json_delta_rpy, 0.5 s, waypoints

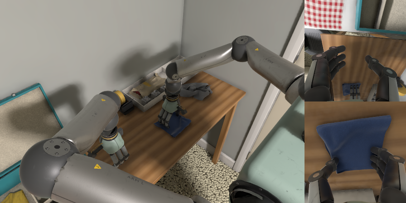R 595 -187 19, -1 1 -100, 0 100 1, 80, tips 0 -52 145, 23 46 146, 0 46 146, -23 50 147. L 560 194 135, 7 0 -100, 100 2 7, 49, tips 0 34 145, 23 -33 147, 0 -32 147, -23 -33 147. Base. Camera 96 406 886, 53 -49 -69, -70 -72 -3

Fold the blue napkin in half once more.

{"right": {"position": {"x": 0.1, "y": 0.1, "z": -1.2}, "rotation": {"roll": 0.0, "pitch": 0.1, "yaw": 0.0}, "grip": 0.49, "thumb": {"thumb_x": 0.0, "thumb_y": 12.4, "thumb_z": 0.0}, "index": {"index_x": 0.0, "index_y": -5.5, "index_z": 0.0}, "middle": {"middle_x": 0.0, "middle_y": -5.8, "middle_z": 0.0}, "ring": {"ring_x": 0.0, "ring_y": -5.3, "ring_z": 0.0}}, "left": {"position": {"x": 0.1, "y": 0.2, "z": -0.2}, "thumb": {"thumb_x": 0.0, "thumb_y": 1.0, "thumb_z": 0.1}, "index": {"index_x": 0.0, "index_y": -0.3, "index_z": 0.0}, "middle": {"middle_x": 0.0, "middle_y": -0.3, "middle_z": 0.0}, "ring": {"ring_x": 0.0, "ring_y": -0.3, "ring_z": 0.0}}, "base": {"forward": -0.1, "left": 0.0, "turn_left": 0.0}}
